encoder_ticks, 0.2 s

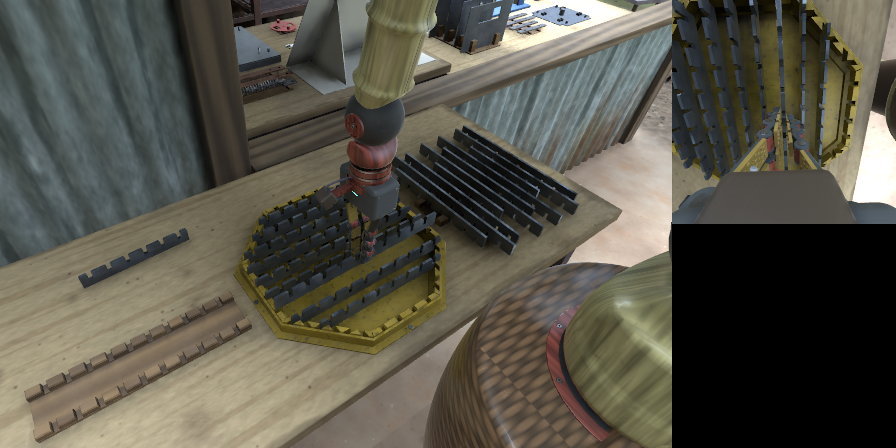R joints -6 23 34 112 -6 11 97, 452 43 70, 0 -2 -100, -100 -9 0, 6. Torso joints 385. Base. Camera 13 376 662, 61 -38 -69, -50 -86 3
1975,2313,2433,3321,1976,2170,3157,6,385,0,0,2048

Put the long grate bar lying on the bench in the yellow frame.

1978,2321,2436,3314,1976,2167,3153,0,385,0,0,2048
